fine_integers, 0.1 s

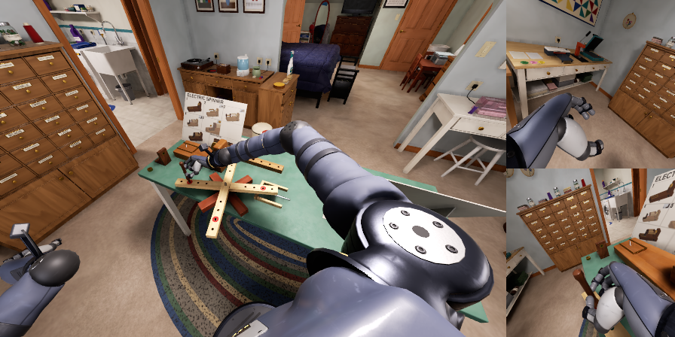R 702 -101 121, 3 82 -57, 100 -3 -1, 2, tips 17 34 106, 18 57 108, 7 45 65, -10 42 58, -22 41 52. L 617 339 159, 82 0 -57, 0 -100 0, 49, tips 15 -15 124, 24 -78 126, 6 -78 125, -10 -40 66, -21 -39 59. Base. Head -36 45. Camera 116 -48 665, 57 -41 -71, -59 -81 0
70186,-10053,12076,-16751,-16141,-8691,195,1702,3380,10644,1842,5666,10829,664,4484,6467,-1018,4208,5752,-2175,4118,5215,61724,33869,15909,-27813,-37,-14568,4852,1498,-1470,12432,2364,-7845,12579,593,-7799,12536,-976,-4036,6558,-2146,-3891,5919,0,0,0,-6273,7858

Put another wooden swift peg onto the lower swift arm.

70119,-10153,11874,-16654,-16077,-8817,0,1701,3682,10518,1904,5177,10601,664,4496,6474,-1046,4149,5733,-2141,4118,5203,61718,33878,15908,-27814,-39,-14569,4840,1497,-1425,12424,2369,-7860,12580,590,-7804,12533,-982,-4041,6546,-2096,-3923,5930,-1,0,2,-6252,7860
